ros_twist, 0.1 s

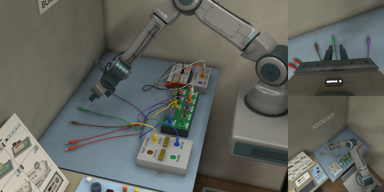R 737 -1 86, 58 -16 -80, -26 -96 0, 22. Base. Camera 215 1172 1008, 21 -78 -58, -96 -26 1

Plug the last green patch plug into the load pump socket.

twist: {linear: {x: 0.140, y: 0.002, z: -0.091}, angular: {x: -0.14, y: -0.58, z: 0.27}}
gripper: {position: 0.022}
cmd_vel: {linear: {x: 0.000, y: 0.000}, angular: {z: 0.00}}
